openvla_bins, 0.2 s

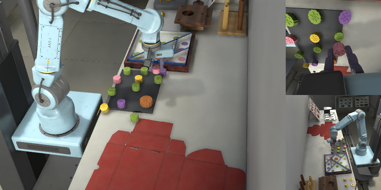R 36 -101 1462, 5 77 63, 100 -8 1, 28. Camera 942, -6 -77 -64

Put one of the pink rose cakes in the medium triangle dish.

148 104 155 128 128 128 99
